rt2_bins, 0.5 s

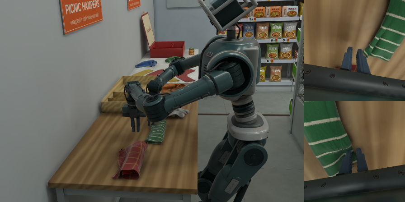R 414 -106 17, 13 1 -99, 99 -1 13, 12. L 463 64 63, 0 0 -100, -100 1 0, 12. Base. Camera 175 1444 706, 14 -93 -34, -99 -13 -4

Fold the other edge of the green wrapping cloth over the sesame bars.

0 143 128 127 128 128 128 228 128 128 128 128 128 128 227 128 128 128
